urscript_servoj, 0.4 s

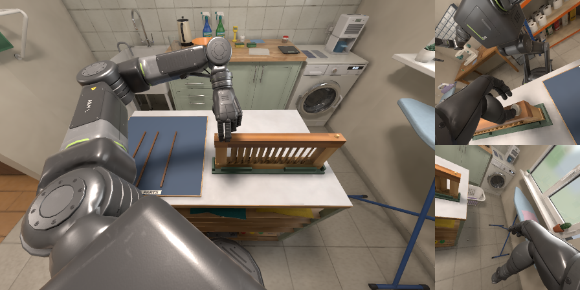R joints 3 81 47 119 89 -103 23, 317 -439 1193, 0 0 -100, 100 0 0, 96, tips 15 -12 123, 21 106 124, 4 106 125, -13 107 122, -28 104 102. L joints 99 60 -88 102 133 -95 -87, 352 239 1074, 2 -2 -100, 68 73 0, 28, tips 15 -27 125, 24 -70 125, 7 -70 125, -10 -40 66, -22 -40 59. Torso joints 322. Base. Head 36 48. Camera 66 46 1411, 53 39 -75, 59 -81 -1
servoj([0.0497, 1.4118, 0.8183, 2.0751, 1.5511, -1.8028, 0.3973]) # right
rq_move(0) # right
set_thumb([0.015, -0.012, 0.123]) # right
set_index([0.021, 0.106, 0.124]) # right
set_middle([0.004, 0.106, 0.125]) # right
set_ring([-0.013, 0.107, 0.122]) # right
set_little([-0.028, 0.104, 0.102]) # right
servoj([1.7317, 1.0510, -1.5406, 1.7853, 2.3206, -1.6565, -1.5188]) # left
rq_move(181) # left
set_thumb([0.015, -0.027, 0.125]) # left
set_index([0.024, -0.070, 0.125]) # left
set_middle([0.007, -0.070, 0.125]) # left
set_ring([-0.010, -0.040, 0.066]) # left
set_little([-0.022, -0.040, 0.059]) # left
set_torso([0.322])
set_base([0.000, 0.000, 0.0000])
set_head([0.6267, 0.8365])

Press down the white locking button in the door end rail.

servoj([0.0490, 1.4104, 0.8176, 2.0762, 1.5495, -1.8025, 0.3971]) # right
servoj([1.6902, 1.0545, -1.5464, 1.7486, 2.2977, -1.6571, -1.5728]) # left
rq_move(173) # left
set_thumb([0.015, -0.024, 0.124]) # left
set_middle([0.007, -0.071, 0.125]) # left
set_base([0.000, 0.000, 0.0003])
set_head([0.6291, 0.8365])
